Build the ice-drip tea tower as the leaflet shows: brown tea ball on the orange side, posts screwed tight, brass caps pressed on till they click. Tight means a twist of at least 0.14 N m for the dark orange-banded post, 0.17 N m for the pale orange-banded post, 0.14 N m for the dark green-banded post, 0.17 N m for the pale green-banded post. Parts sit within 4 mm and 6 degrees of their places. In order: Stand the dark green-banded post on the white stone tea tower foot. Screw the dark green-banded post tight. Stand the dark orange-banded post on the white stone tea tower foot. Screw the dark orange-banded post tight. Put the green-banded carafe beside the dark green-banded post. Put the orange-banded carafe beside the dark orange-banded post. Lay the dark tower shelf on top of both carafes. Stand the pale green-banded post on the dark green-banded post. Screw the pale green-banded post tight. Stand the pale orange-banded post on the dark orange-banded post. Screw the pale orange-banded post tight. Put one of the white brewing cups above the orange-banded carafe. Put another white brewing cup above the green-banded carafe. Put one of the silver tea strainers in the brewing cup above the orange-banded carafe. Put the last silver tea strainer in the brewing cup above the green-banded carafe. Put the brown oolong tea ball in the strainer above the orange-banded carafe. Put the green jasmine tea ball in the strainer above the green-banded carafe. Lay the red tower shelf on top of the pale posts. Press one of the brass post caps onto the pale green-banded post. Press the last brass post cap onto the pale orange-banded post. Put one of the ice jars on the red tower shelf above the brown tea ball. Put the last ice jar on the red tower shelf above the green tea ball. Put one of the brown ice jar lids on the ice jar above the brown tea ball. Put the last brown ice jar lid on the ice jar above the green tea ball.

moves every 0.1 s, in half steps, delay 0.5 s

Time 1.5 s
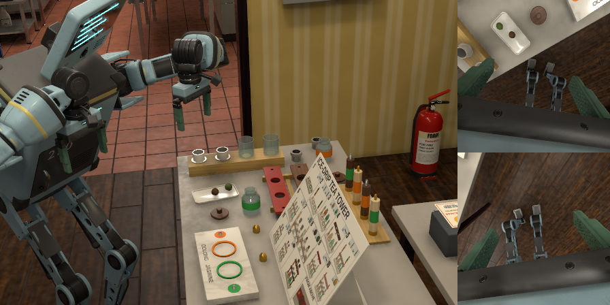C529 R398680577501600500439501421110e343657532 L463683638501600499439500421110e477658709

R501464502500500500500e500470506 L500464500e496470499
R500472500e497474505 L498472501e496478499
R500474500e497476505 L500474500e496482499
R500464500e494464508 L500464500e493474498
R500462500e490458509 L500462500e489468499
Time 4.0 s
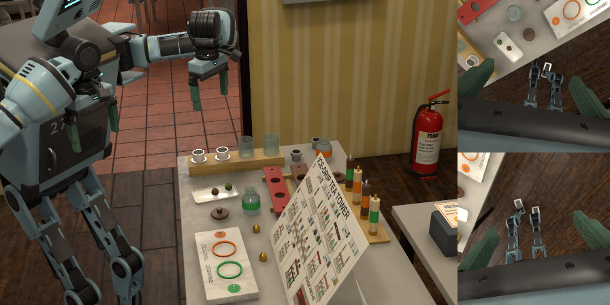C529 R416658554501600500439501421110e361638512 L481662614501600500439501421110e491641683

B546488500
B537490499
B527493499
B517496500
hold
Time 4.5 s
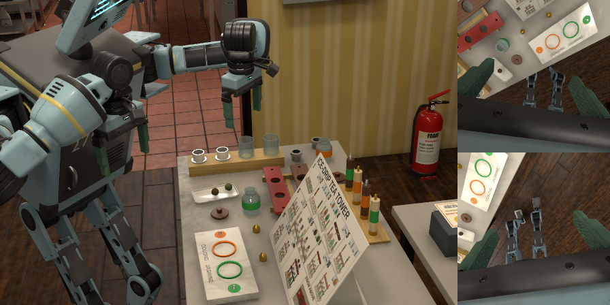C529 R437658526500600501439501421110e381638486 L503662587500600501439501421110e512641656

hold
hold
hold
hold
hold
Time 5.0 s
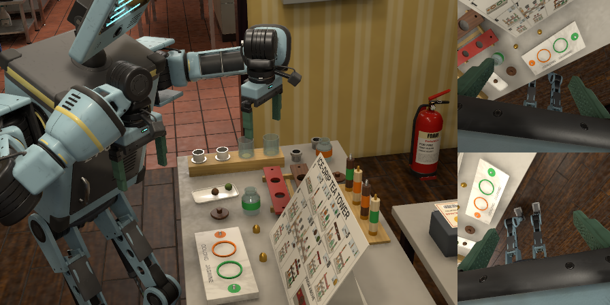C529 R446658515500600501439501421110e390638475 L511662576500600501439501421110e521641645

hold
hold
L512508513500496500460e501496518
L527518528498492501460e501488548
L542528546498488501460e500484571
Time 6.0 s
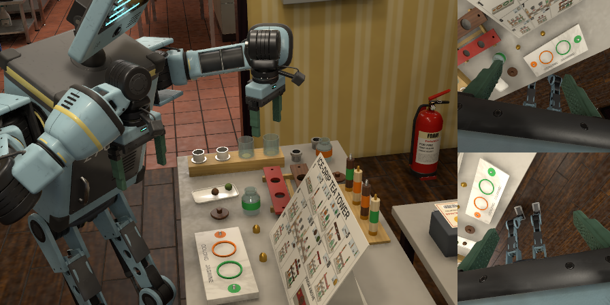C529 R445658516501600500439501421110e390638475 L516666582500600500443500418073e521638655

L570548576500480500500
L570552578502480499500
L570552576501480498500
L569552574499480498500
L570556576500480500500
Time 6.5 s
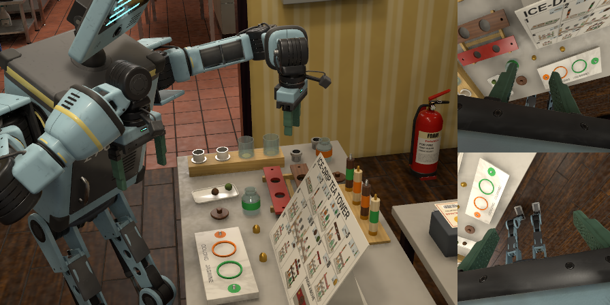C529 R445658516501600500439501421110e390638475 L535678602499600499460499408048e517640677

L570556576502480499500
L568558576501480498500
L567560574499480498500
L567562572500480500500
L564564569502482499500
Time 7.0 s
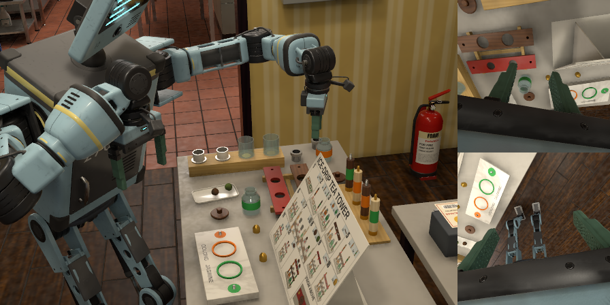C529 R445658516501600500439501421110e390638475 L555693623499600499479499402048e513647689

L557566561501484498500
L547564549499486498500
L530552531499492498500
L515538516501496498500
L506520505
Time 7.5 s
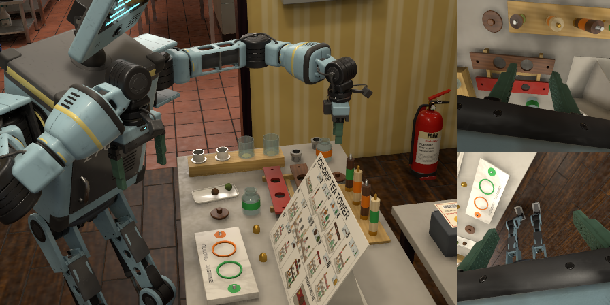C529 R445658516501600500439501421110e390638475 L572709641499600500496500400048e512651691

hold
L501500498500500500500
hold
hold
L507514496
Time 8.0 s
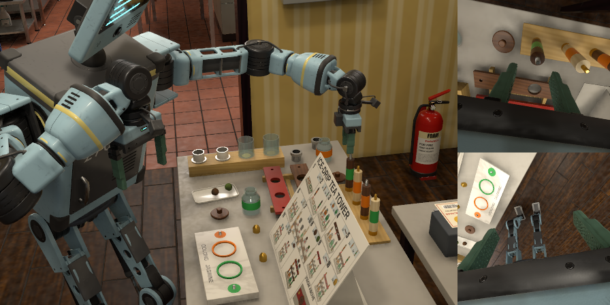C529 R445658516500600500439501421110e390638475 L581723651500600500505500400048e513657688

L514528492
L510542493
L503550497
L499554502
L500552500
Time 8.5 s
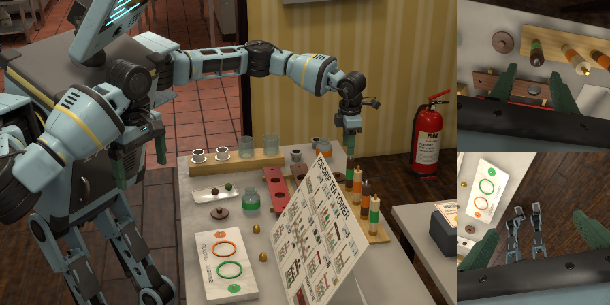C529 R445658516501600500439501421110e390638475 L582724651500600500505500400048e514657687

L500544500
L500534500
L501518502
L500506500
hold
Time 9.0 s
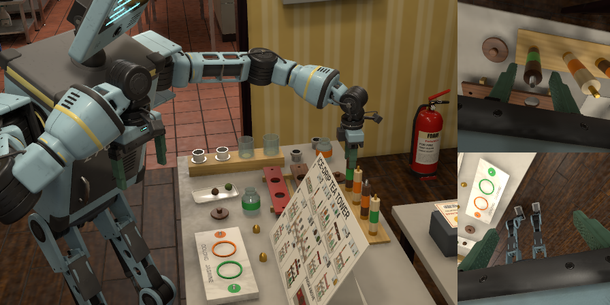C529 R445658516501600500439501421110e390638475 L583738650500600500505500400048e515663682

L500500500500500500470
hold
hold
hold
hold
hold
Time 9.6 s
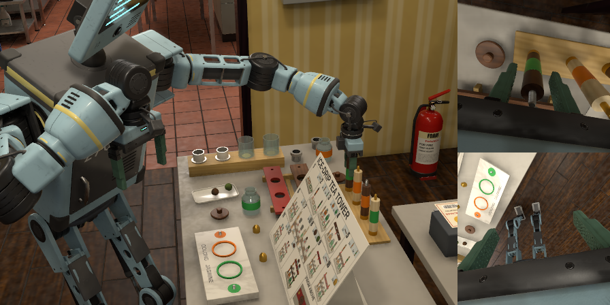C529 R445658516501600500439501421110e390638475 L583743650500600500505500400048e515665680

hold
L500498500500500500490
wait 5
L500480500e501484504
L500458500
L498430499500498500500
L488418495500494500500
L468418482498478501500
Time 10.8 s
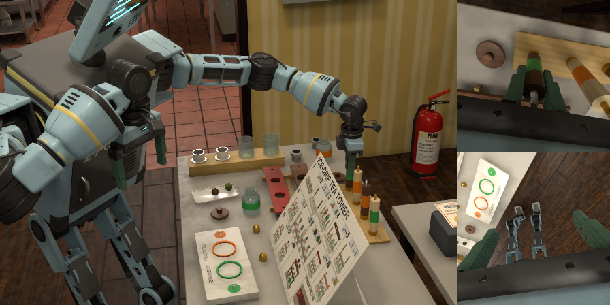C529 R445658516500600500439501421110e390638475 L583742650500600500505500400024e515665680

L446436472499464502500
L434454465501456502500
L428466460500452500500
L427478456500450500500
L427482454498450501500
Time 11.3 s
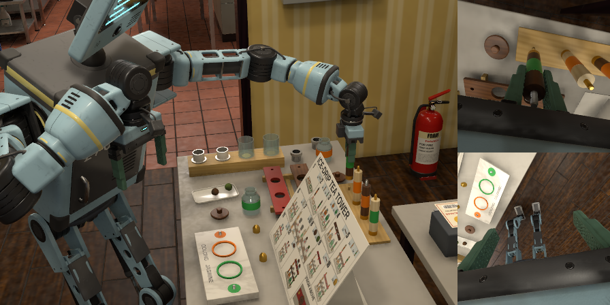C529 R445658516500600500439501421110e390638475 L582726649501600500509500400024e514657687

L429488454499450502500
L432490453501450502500
L434492450500450500500
L433494448498448501500e505494494
L435496448498448501500e507494490
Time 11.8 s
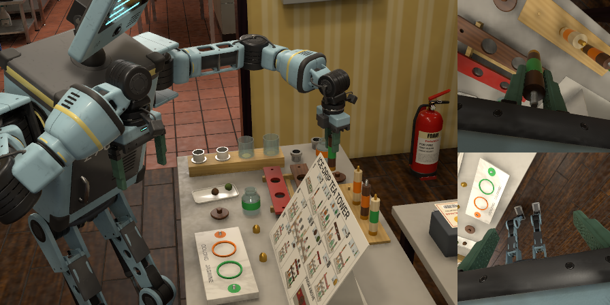C529 R445658516500600500439501421110e390638475 L565716640501600500546500411024e510654695

L439496447500448500500e511500480
L438496445501448502500e514500475
L440500442501448502500
L441500440500448500500
L444500441500448500500
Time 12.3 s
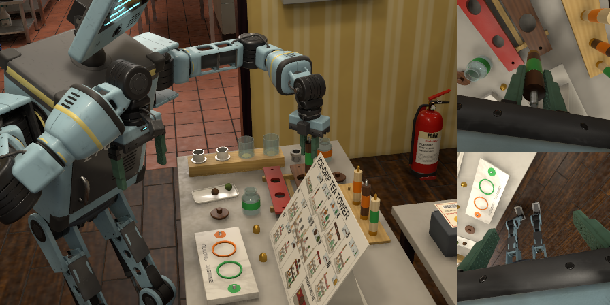C529 R445658516500600500439501421110e390638475 L544714626500600500585500447024e510653696

L445502439500446500500
L449502438498448501500
L450504435498450501500
L450504435500448500500e517506437
L452506435500448500500e516502431
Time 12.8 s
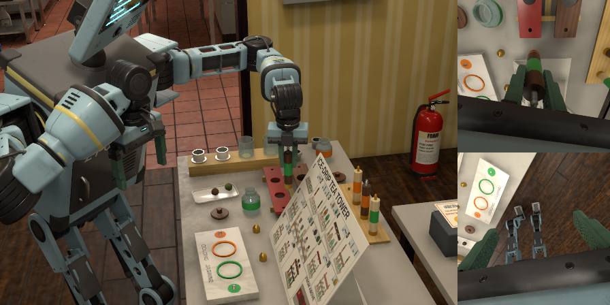C529 R445658516500600500439501421110e390638475 L527713610500600500600500494024e515654686

L456506434500448500500
L457506431500448500500
L459506429500448500500
L461508428500450500500
L461510428500450500500
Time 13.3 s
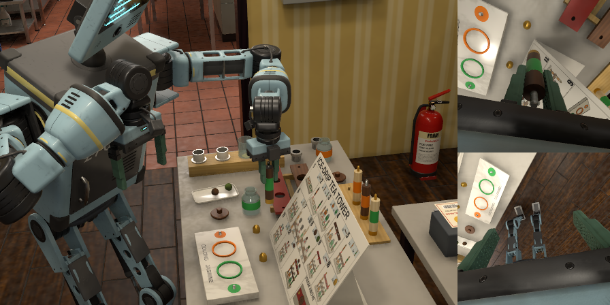C529 R445658516500600500439501421110e390638475 L512714593500600500590500543024e520656668

L462510426498448501500
L466512424498448499500e488508420
L468512426499450498500e483506420
L470514423500450500500e477510421
L472516423500450500500
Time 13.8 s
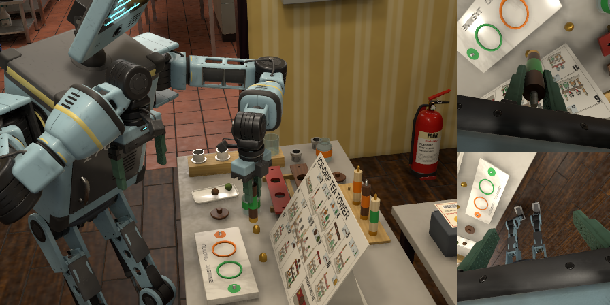C529 R445658516500600500439501421110e390638475 L502716575500600500563500577024e521659651

L472518425500452500500
L475520428498456501500
L482520437498462499500
L487520456499472498500
L492518473500484500500
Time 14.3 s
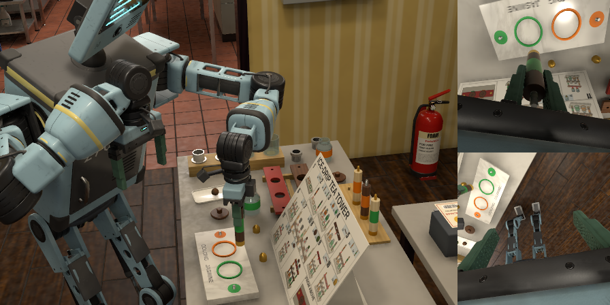C529 R445658516501600500439501421110e390638475 L491720552500600500515500599024e515663624

L496512487498492501500
hold
hold
hold
L507520504502500499500
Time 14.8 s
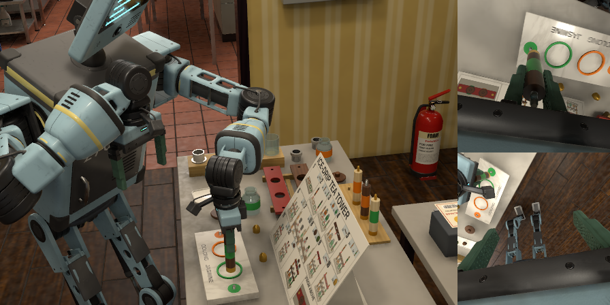C529 R445658516500600500439501421110e390638475 L486725536500600500480500598024e507667610

L515540508
L510544507
L505536503
L500530500
L500524500
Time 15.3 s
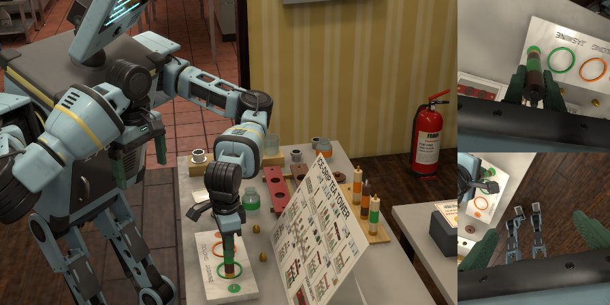C529 R445658516501600500439501421110e390638475 L486727535500600499478501597024e507668610

L501514502
hold
hold
L501506502502544499500
L501506502502586499500
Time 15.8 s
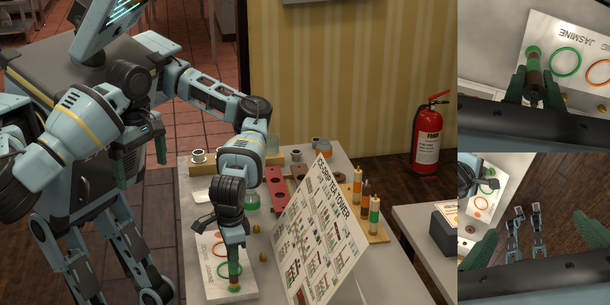C529 R445658516500600500439501421110e390638475 L488737536500600500477500597024e506672611

L501506502502600499500
L501506502502602499500
L501506502502602499500
L501506502502602499500
L501506502502602499500
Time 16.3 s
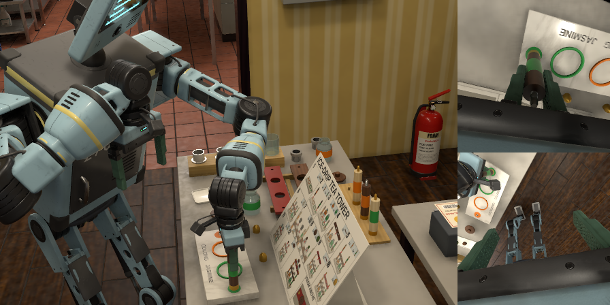C529 R445658516500600500439501421110e390638475 L488738536500600500500500600024e506671611

L501506502502602499500
L501506502502602499500
L501506502502602499500
L501506502502602499500
L501506502502602499500
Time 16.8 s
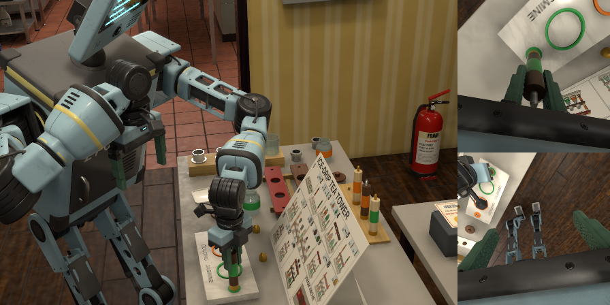C529 R445658516500600500439501421110e390638475 L488738535500600499582500558024e507669610

L501506502502602499500
L501506502502602499500
L501506502502600499500
L501506502502602499500
L501506502502602499500
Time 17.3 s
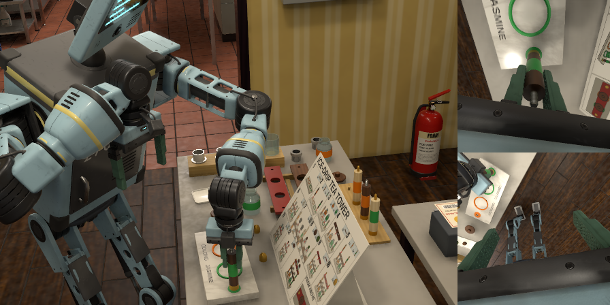C529 R445658516500600500439501421110e390638475 L487738535500600499594500466024e507667610

L501506502502604499500
L501506502502602499500
L501506502502604499500
L501506502502604499500
L501504502502602499500
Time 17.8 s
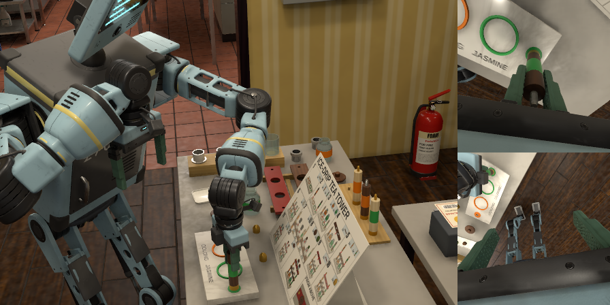C529 R445658516501600500439501421110e390638475 L487738536500600499526499403024e507665609

L501504502502602499500
L501504502502602499500e498490494
L501504502502602499500
L501504502502594499500
L501504502502560499500
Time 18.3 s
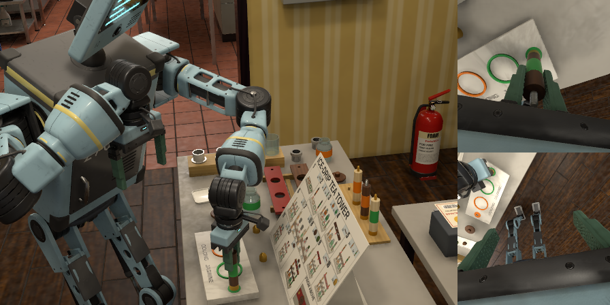C529 R445658516500600500439501421110e390638475 L487738536500600500442500418024e507664609

hold
hold
L501504502502502499500
hold
hold
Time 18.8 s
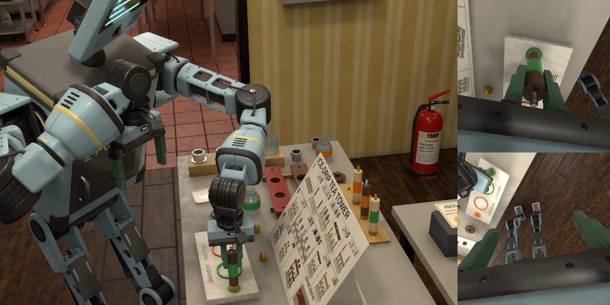C529 R445658516501600500439501421110e390638475 L487738536500600500400500503024e507662608

L500500500500500500500
hold
hold
hold
L500502500500496500510
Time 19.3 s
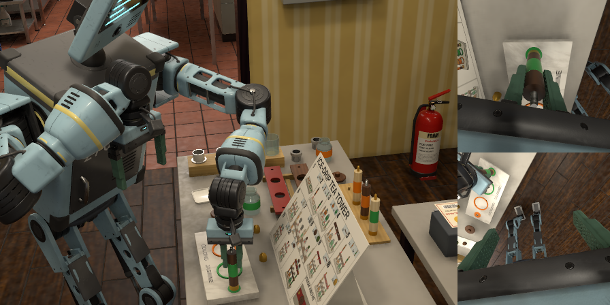C529 R445658516500600500439501421110e390638475 L488738536500600500400500508024e507662608

L501504502502484499508
L501506502502448499500
L500502500499414498500
L499500498499398498500
L499500498500394500500
L500500500500396500500
L501500502499394498500
L500500500499394498500
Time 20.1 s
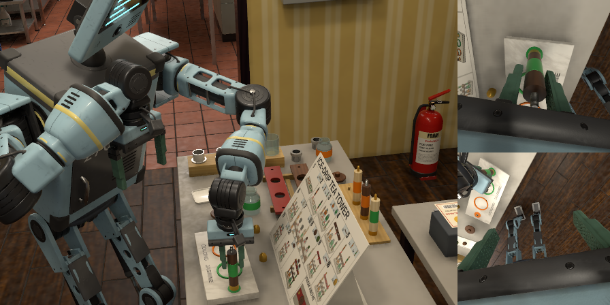C529 R445658516500600500439501421110e390638475 L488739536500600501402500480032e507663608

L499500498498396501500
L500502500498396501500
L501502502499394498500e500500500
L500500500499394498500
L499498498500394500500
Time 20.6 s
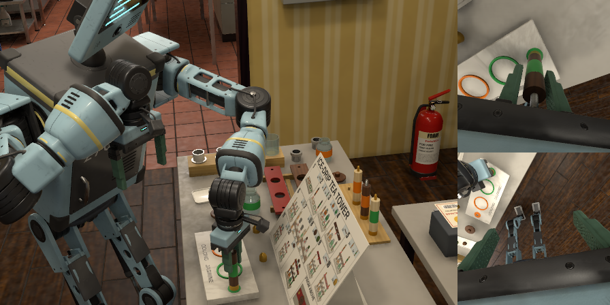C529 R445658516500600500439501421110e390638475 L488739536500600501455501411032e507664609

L500500500500394500500
L500500500500394500500
L501502502500396500500
L500502500499394498500
L500500500499394498500
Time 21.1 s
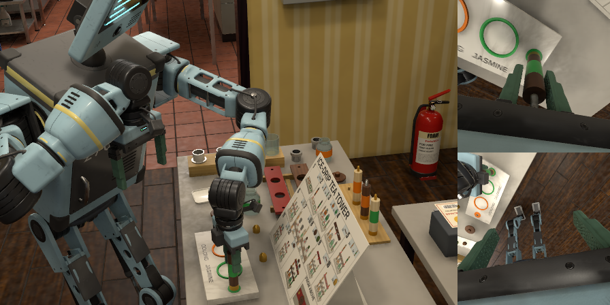C529 R445658516501600500439501421110e390638475 L488739536500600500561500420032e507666609

L498500501500394500500
L500500500500394500500
L502500499499394498500
L500500500499394498500e500504500
L498500501500396500500
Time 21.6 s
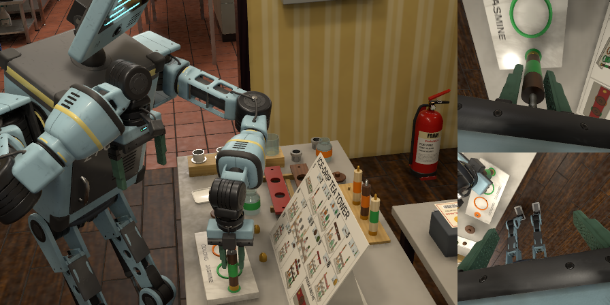C529 R445658516500600500439501421110e390638475 L488739536500600500600500499032e506668610

L500500500500394500500
L500502500499394498500
L500502500499394498500
L500500500500402500486
L500500500500444500500
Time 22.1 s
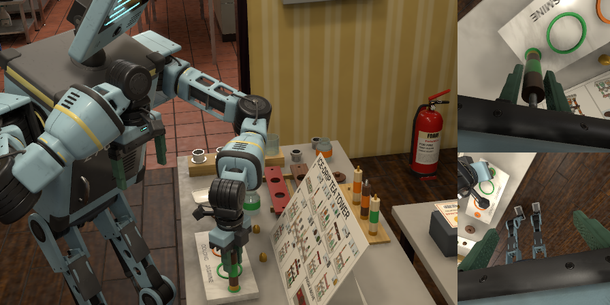C529 R445658516500600500439501421110e390638475 L487739536500600500545500589032e506671610

L501500502502494499500
L501500502502548499500
L501500502501588502500
L501500502502604501490
L501500502502606499500
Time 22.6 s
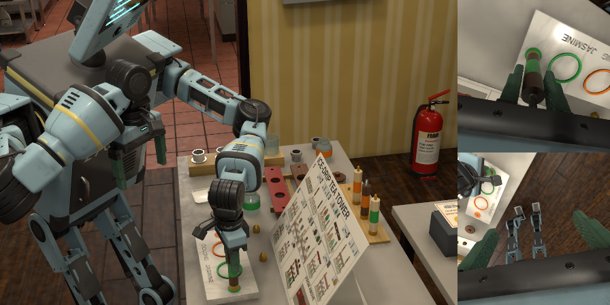C529 R445658516500600500439501421110e390638475 L488739536500600500455500589024e505675611

L501500502502606501500
L501500502502608501500
L501500502502606501500
L501500502502606499500
L501500502502608499500
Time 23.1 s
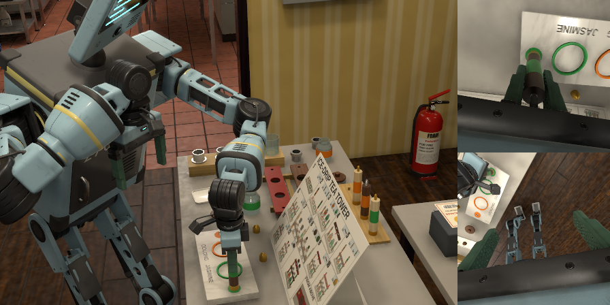C529 R445658516500600500439501421110e390638475 L488739536500600500517500599024e506672611

L501500502502606501500
L501500502502606499500
L501500502502606499500
L501500502502608499500
L501500502502606499500
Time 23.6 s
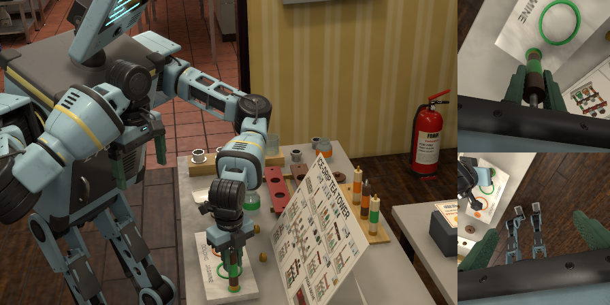C529 R445658516500600500439501421110e390638475 L488739536500600499593500537024e507670610

L501500502502606499500
L501500502502608499500e498484492
L501500502502608499500
L501500502502608499500
L501500502502606499500
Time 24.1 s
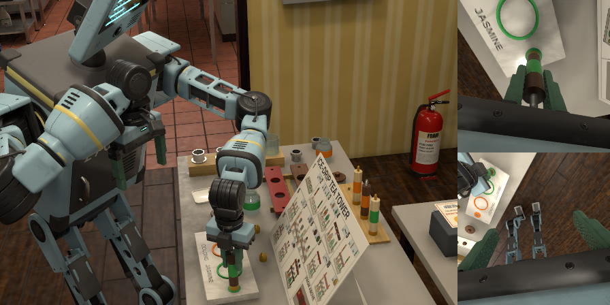C529 R445658516500600500439501421110e390638475 L487739536500600499580500440024e507667610

L501500502502606499500
L501500502502608499500
L501500502502606499500
L501500502502606499500
L501500502502600499500
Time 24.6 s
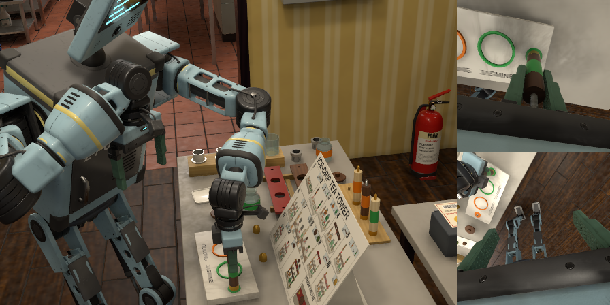C529 R445658516500600500439501421110e390638475 L487739536500600499490499400024e507665609

L501500502502560499500
L501498502502520499500
hold
hold
L501498502502494499510
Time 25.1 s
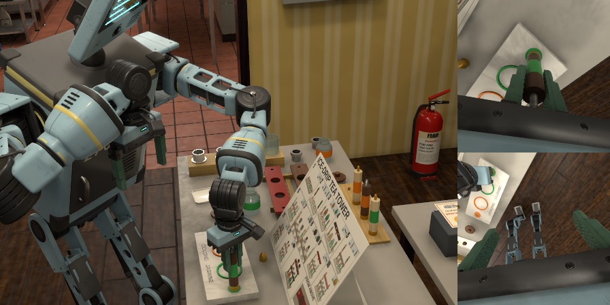C529 R445658516500600500439501421110e390638475 L487739536500600500410500456024e507663609

L501498502502482499508
L500498500501448498500
L499500498499412498500
L498502499500396500500
L500502500500392500500
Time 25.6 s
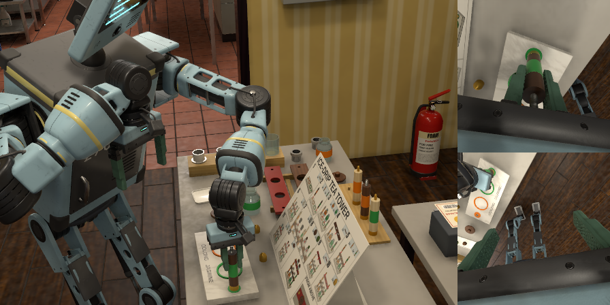C529 R445658516500600500439501421110e390638475 L487739536500600500404500472024e507663608

L500500500499394498500
L500498500499392498500e502498501
L500500500500394500500
L500500500498394501500
L500500500498394499500
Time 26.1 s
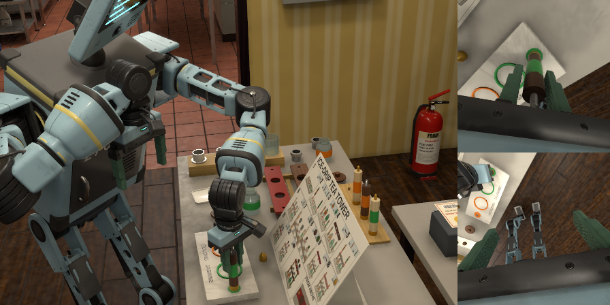C529 R445658516500600500439501421110e390638475 L488739536500600501443500418032e506665609

L500500500499394498500
L500500500500394500500
L500500500500392500500
L501500502500392500500
L500500500499392498500
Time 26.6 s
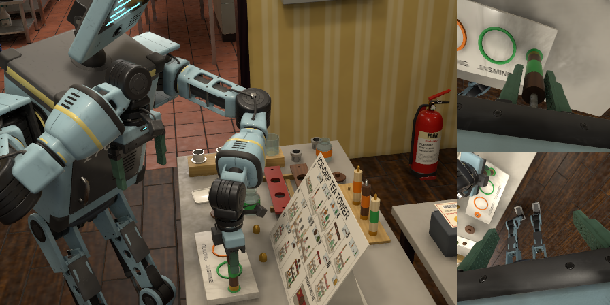C529 R445658516501600500439501421110e390638475 L488739536500600500531500405032e507665609

L500500500499392498500
L500502500500394500500e498504501
L500500500500392500500
L500500500499394498500
L500502500499394498500
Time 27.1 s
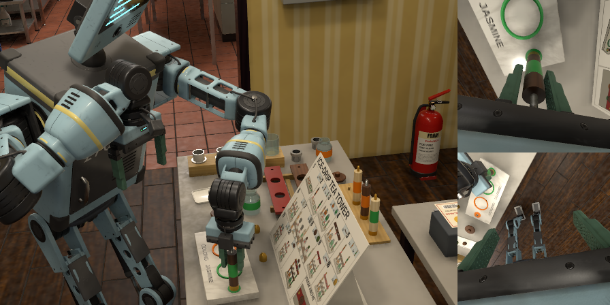C529 R445658516500600500439501421110e390638475 L488739536500600500599500488032e507669610

L500500500500392500500
L500500500500392500500
L500500500499394498500
L500500500499392498500
L500500500500402500486
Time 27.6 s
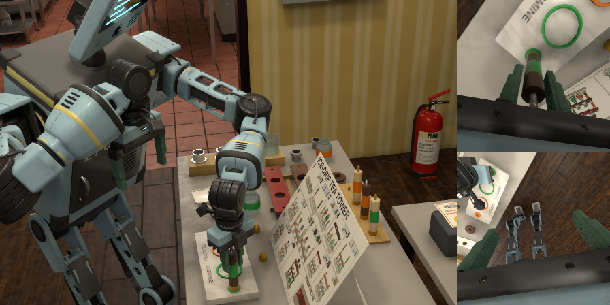C529 R445658516500600500439501421110e390638475 L488739536500600500563500578032e506671610

L500500500500442500500
L501500502500494500500
L501502502500548500500
L501502502502588499500
L501502502502606499500
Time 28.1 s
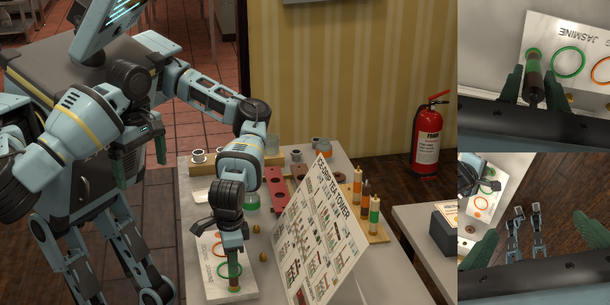C529 R445658516500600500439501421110e390638475 L487739536500600500466500594032e505675611

L501502502502608501490e505480494
L501502502502608501500
L501500502502608499500
L501500502502608499500
L501500502502608501500
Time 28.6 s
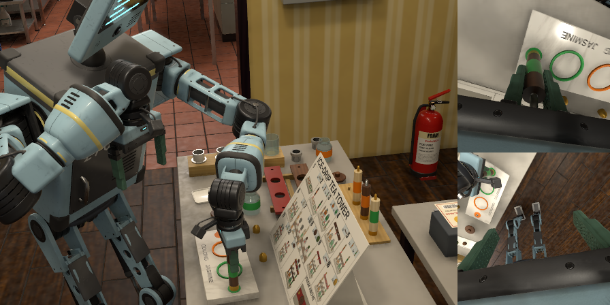C529 R445658516501600500439501421110e390638475 L488739536500600500495500600024e506673611

L501500502502606501500
L501500502502606499500
L501500502502608499500
L501500502502608499500
L501500502502606499500
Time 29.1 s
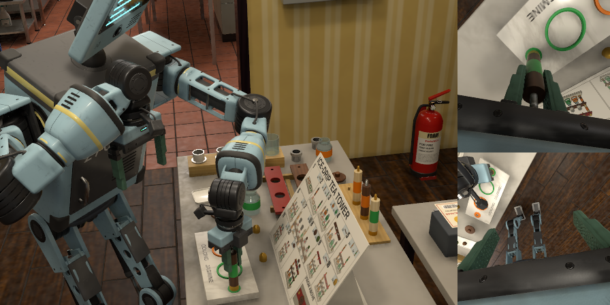C529 R445658516500600500439501421110e390638475 L488739536500600499577500564024e506670610

L501500502502606499500
L501500502502608499500
L501500502502606499500
L501500502502608499500
L501500502502608499500
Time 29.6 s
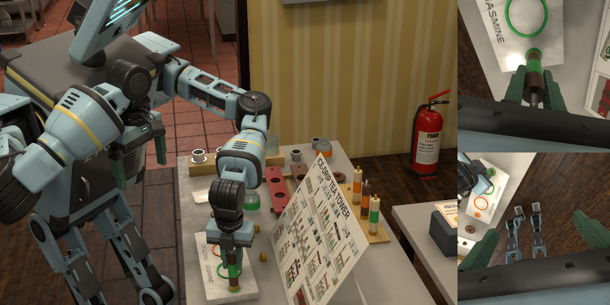C529 R445658516500600500439501421110e390638475 L487739536500600499595500468024e507668610

L501500502502606499500
L501500502502608499500
L501500502502606499500
L501500502502606499500
L501500502502608499500
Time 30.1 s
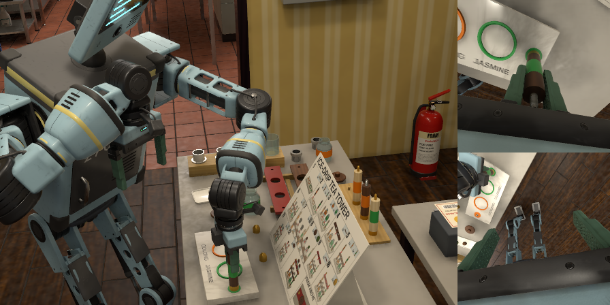C529 R445658516500600500439501421110e390638475 L487739536500600499512499401024e507665609

L501500502502600499500
L501500502502562499500
L501500502502522499500
hold
hold
